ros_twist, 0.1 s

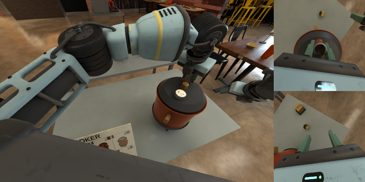R 570 -393 263, 56 -15 -82, -26 -97 1, 60. L 548 -153 349, 26 -23 -94, -64 -77 1, 32. Base. Head 12 49. Camera 182 16 627, 64 14 -75, 21 -98 0

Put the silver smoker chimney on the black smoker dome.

right_twist: {linear: {x: 0.000, y: 0.000, z: 0.000}, angular: {x: 0.00, y: 0.00, z: 0.00}}
right_gripper: {position: 0.060}
left_twist: {linear: {x: 0.001, y: 0.000, z: -0.008}, angular: {x: 0.08, y: -0.01, z: 0.00}}
left_gripper: {position: 0.044}
cmd_vel: {linear: {x: 0.000, y: 0.000}, angular: {z: 0.00}}
head: {pan: 0.00, tilt: 0.00}
